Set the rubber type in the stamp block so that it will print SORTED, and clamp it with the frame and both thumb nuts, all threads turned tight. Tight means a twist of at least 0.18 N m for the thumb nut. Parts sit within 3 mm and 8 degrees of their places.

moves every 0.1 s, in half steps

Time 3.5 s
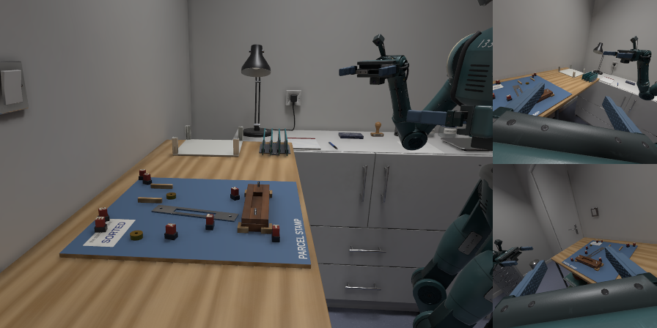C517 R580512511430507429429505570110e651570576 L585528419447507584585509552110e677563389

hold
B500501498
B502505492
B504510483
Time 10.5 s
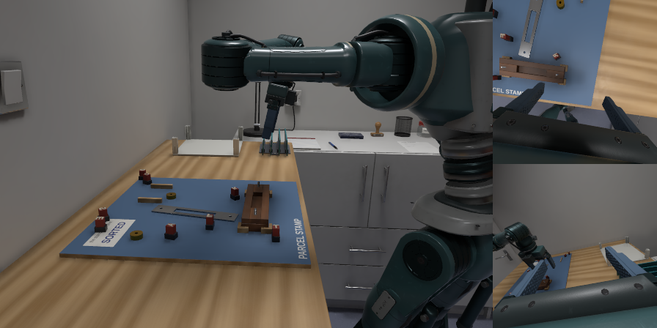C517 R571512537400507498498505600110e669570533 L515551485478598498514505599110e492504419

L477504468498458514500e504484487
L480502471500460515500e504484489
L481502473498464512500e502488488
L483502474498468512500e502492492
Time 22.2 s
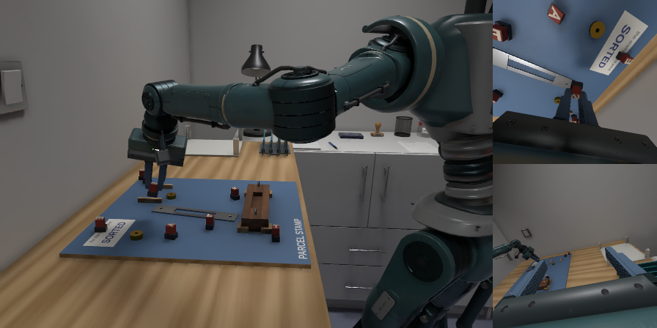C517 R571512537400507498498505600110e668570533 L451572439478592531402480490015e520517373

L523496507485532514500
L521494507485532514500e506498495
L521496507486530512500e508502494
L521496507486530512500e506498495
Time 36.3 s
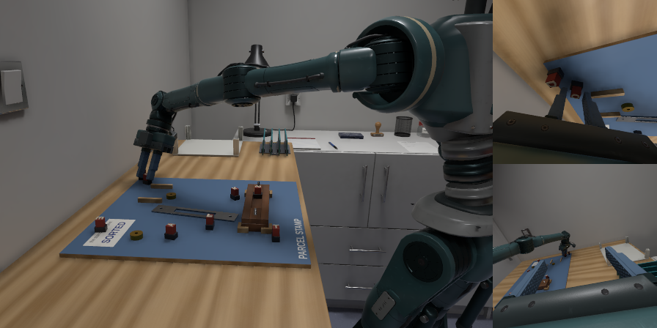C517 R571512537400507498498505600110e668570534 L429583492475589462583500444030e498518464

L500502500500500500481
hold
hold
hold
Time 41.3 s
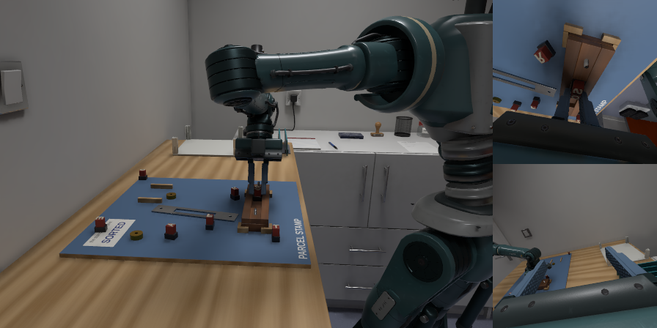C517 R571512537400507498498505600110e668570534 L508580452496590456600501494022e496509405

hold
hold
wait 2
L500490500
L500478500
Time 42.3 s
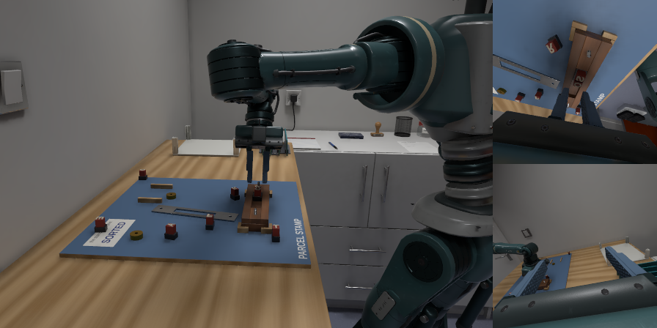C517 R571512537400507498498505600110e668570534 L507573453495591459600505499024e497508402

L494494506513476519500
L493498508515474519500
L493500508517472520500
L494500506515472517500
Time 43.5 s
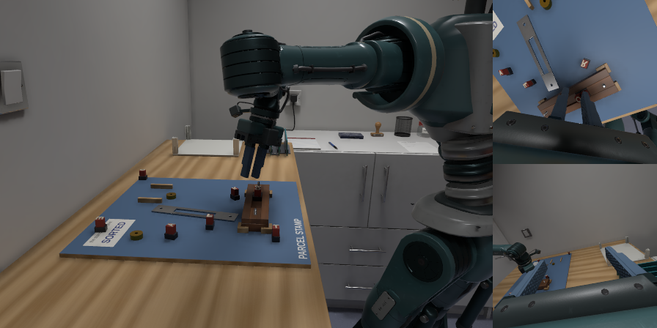C517 R571512537400507498498505600110e668570533 L503571457477597488572525565024e503505390

L493498508522472511500
L494500506520472508503
L494498506520472508500
L493498508518470508500
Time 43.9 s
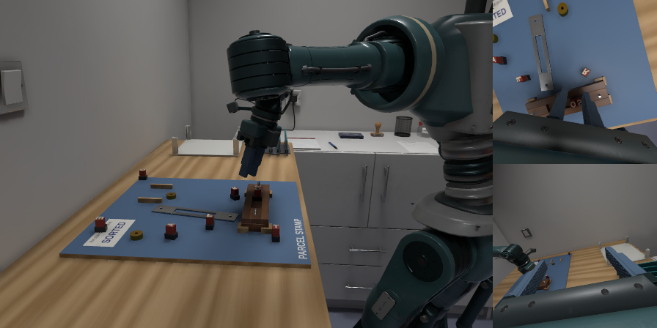C517 R571512537400507498498505600110e668570533 L502570459471596499554517583027e506505386

L491502508513468506500
L493504508509466505500
L493504508505464504500
L491504510504464501500
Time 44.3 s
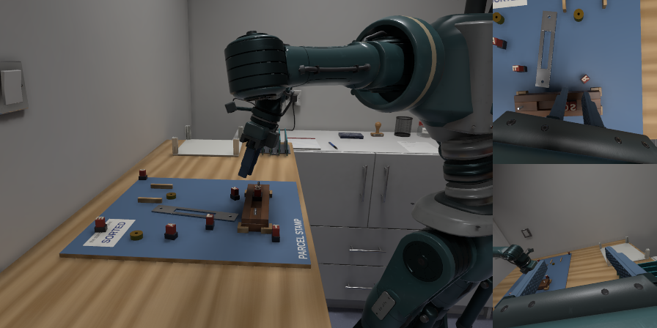C517 R571512537400507498498505600110e668570533 L500571461468595499530512595027e504505389

L491504510504464501500
L493502508503464503500
L493502508503464505500
L493504510503464505500
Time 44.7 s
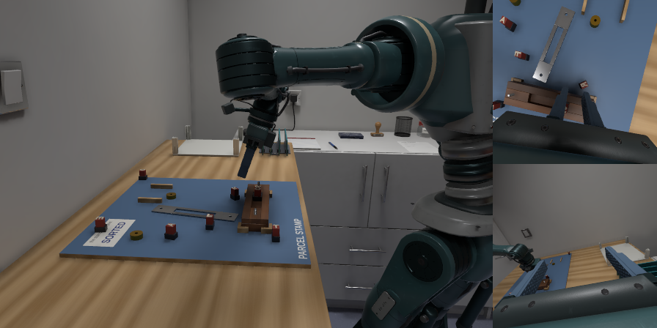C517 R571512537400507498498505600110e668570533 L498572463467594492502509600027e501506395

L493504510503462503500
L493504508503464505500
L493504508504464508500
L491504508504464508500
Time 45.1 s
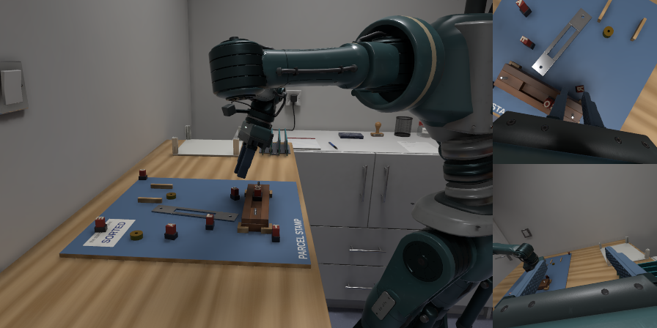C517 R571512537400507498498505600110e668570533 L497573465466593486474505596027e498507401

L491504508505464506500
L493504510504466508500
L495510509502470507500
L496516507503476505500
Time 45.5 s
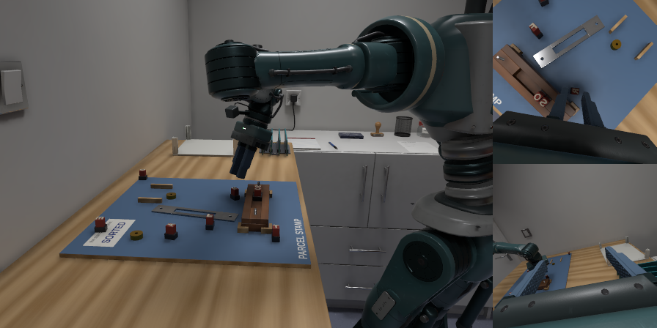C517 R571512537400507498498505600110e668570533 L495574467466592480450501586027e495508407

L497518503501486503500
L498516499501494503500
L500510500
hold
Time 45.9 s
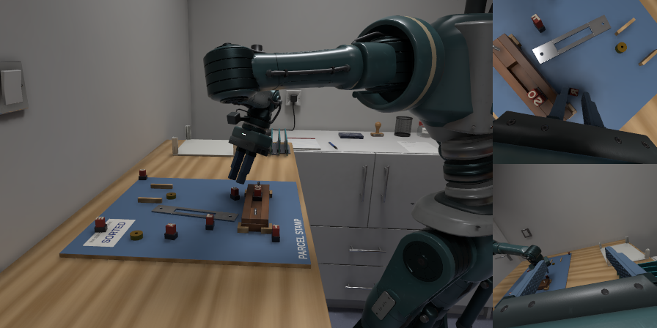C517 R571512537400507498498505600110e668570533 L494577468466591478444499583027e495509409

hold
L500504500
L500510500500500500497
L500518500
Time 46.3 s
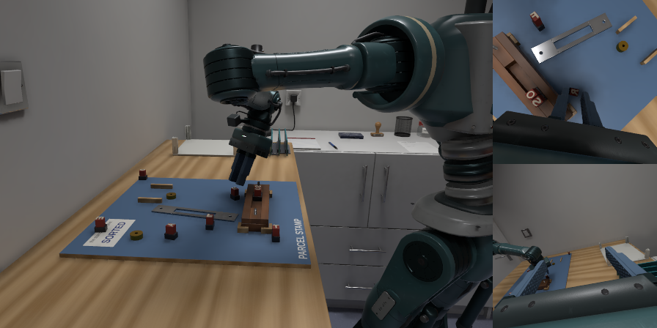C517 R571512537400507498498505600110e668570533 L494579468466591478444499583024e495509409

L500522500500502500500
L500524500
L500522500
L500514500e496494505
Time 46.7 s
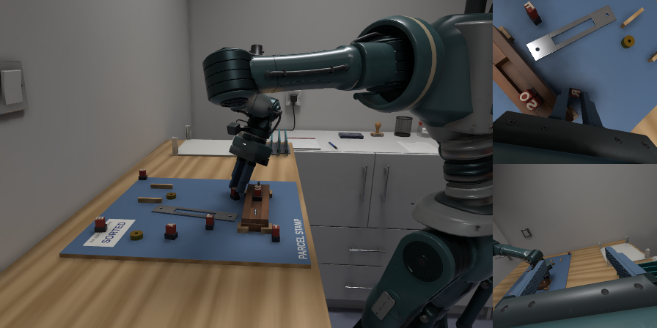C517 R571512537400507498498505600110e668570533 L494584467466591478445499583024e494510410

L500508500e498494506
hold
hold
L500500500501500498487
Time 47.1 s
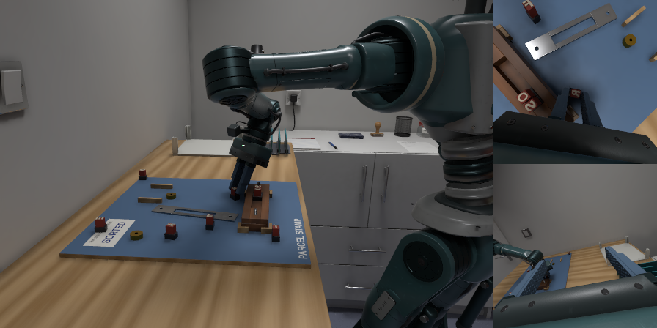C517 R571512537400507498498505600110e668570533 L494584468466592479445499583024e494509411

hold
hold
hold
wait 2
L500488500
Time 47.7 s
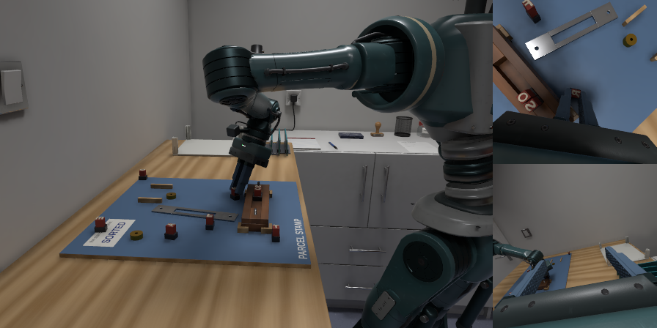C517 R571512537400507498498505600110e668570533 L494585468467592479445499583015e494509411

L500474500
L501460498
L501452498500504500500
L503462497499514497500
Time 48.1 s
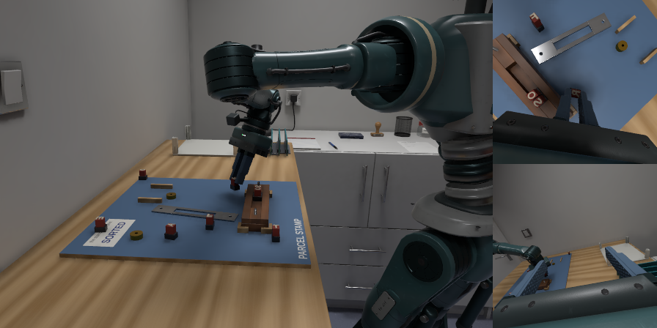C517 R571512537400507498498505600110e668570533 L494578467466592479445499583015e495508408

L506474494498524493500
L507484492499530491500
L507490490500534492500
L507492490500536492500
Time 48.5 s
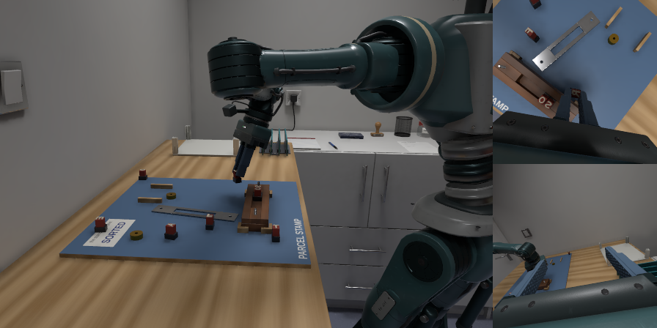C517 R571512537400507498498505600110e668570533 L496572466468594486465502594015e498507401

L507492490500536494500
L508492488500536494500
L508492488500536494500
L507492490500536494500
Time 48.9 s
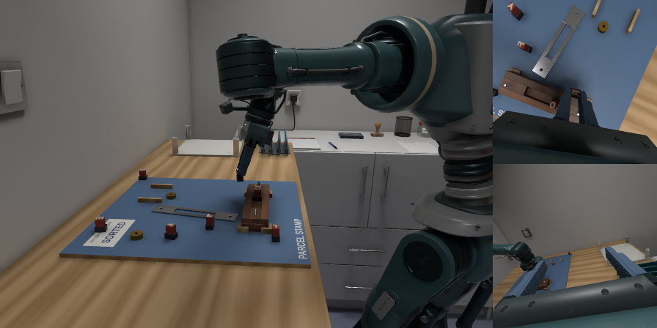C517 R571512537400507498498505600110e668570533 L498570463470595494493504600015e502506393

L507494490499536496500
L507494490501538496500
L507492490501538498500
L508492488501536498500
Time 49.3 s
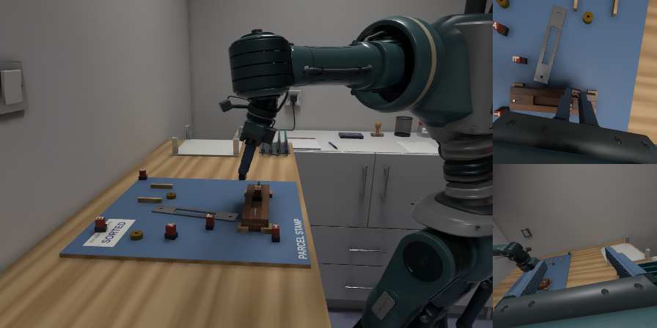C517 R571512537400507498498505600110e668570533 L499569461472596502518504598015e507505385

L507492490501536498500e528500463
L507492490503536499500e530504463
L507494490503538499500
L507498490501538498500
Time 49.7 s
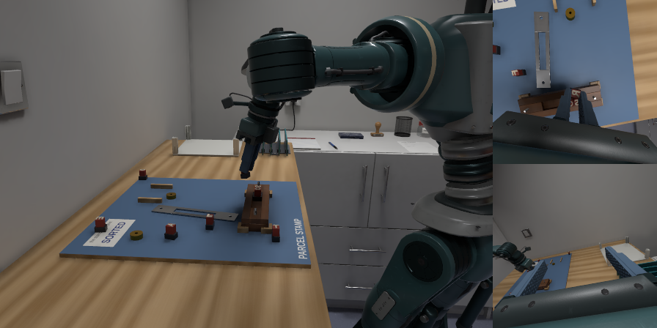C517 R571512537400507498498505600110e668570533 L501567458475596511548502588015e514505377

L508500488501536498500
L507502490501536496500
L507502490503538497500
L507502490503538499500
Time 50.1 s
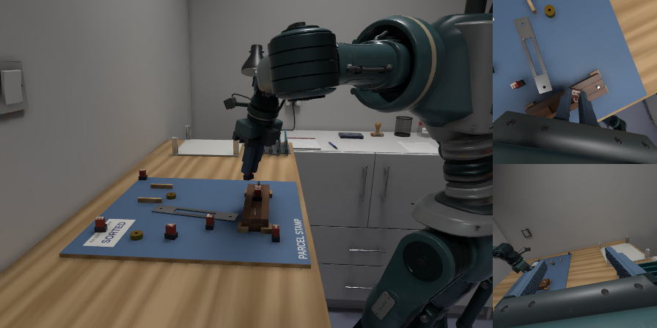C517 R571512537400507498498505600110e668570533 L503568456481596518571501570015e521503372

L507502490503536499500
L507502490504536499500e532502479
L507502490504538499500
L507502490506538500500
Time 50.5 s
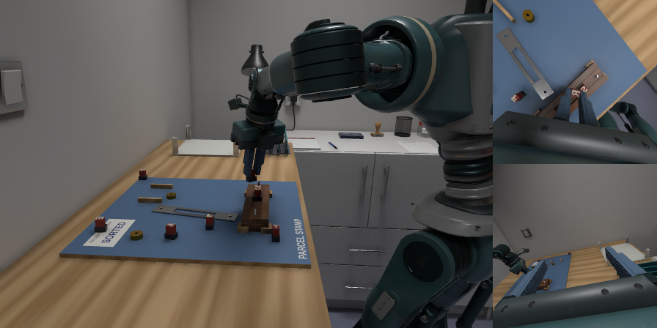C517 R571512537400507498498505600110e668570533 L505568454488596525588499548015e527503367

L508502488506538500500
L508502488506536502500
L507502490508536502500
L507502490508536502500e528506486
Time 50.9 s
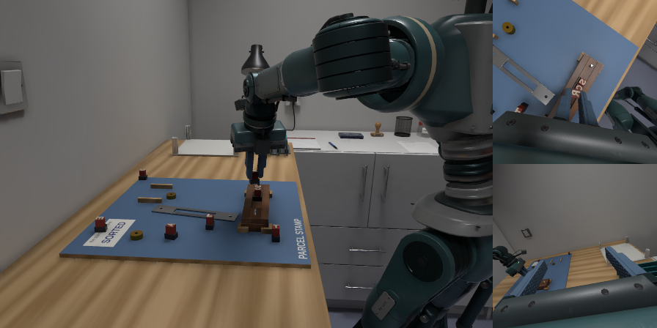C517 R571512537400507498498505600110e668570533 L506569451495594533598498521015e534502364

L507502490507536504500
L507506492507534504500
L507512492508526502500
L504520495506516502500
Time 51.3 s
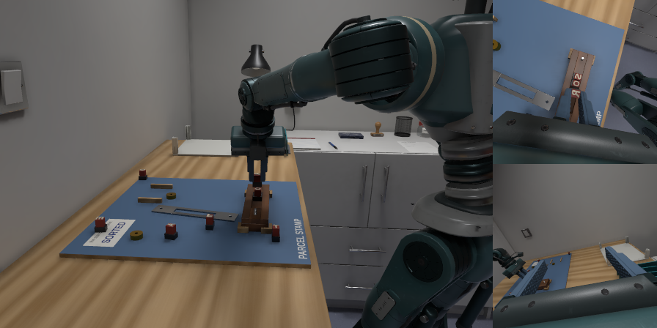C517 R571512537400507498498505600110e668570533 L508570449502592538600500496015e538503361

L501528498
L500526500500502500500
L500520500
L500510500
